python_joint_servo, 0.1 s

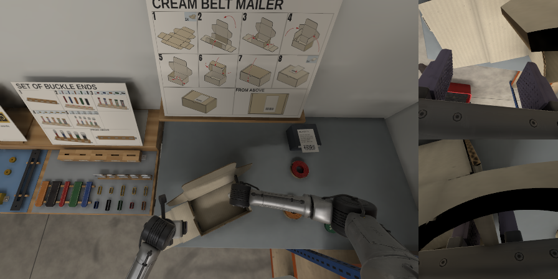R joints 17 33 -77 103 18 -86 56, 268 -162 31, 6 -21 -97, 27 -94 22, 23. L joints -26 16 -29 126 3 -94 27, 183 133 110, 0 -6 -100, -11 -99 6, 82. Torso joints 584. Base. Head -8 69. Camera 216 -8 887, 36 -5 -93, -14 -99 0
right.servo_j([0.304, 0.572, -1.342, 1.794, 0.308, -1.506, 0.986])
right.gripper.move(0.023)
left.servo_j([-0.448, 0.273, -0.505, 2.191, 0.055, -1.637, 0.463])
left.gripper.move(0.082)
torso.move(0.584)
base.move(0.000, 0.000, 0.000)
head.move(-0.140, 1.200)

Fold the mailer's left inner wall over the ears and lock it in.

right.servo_j([0.300, 0.560, -1.349, 1.766, 0.295, -1.494, 0.989])
left.servo_j([-0.522, 0.234, -0.399, 2.177, 0.040, -1.573, 0.595])
torso.move(0.583)
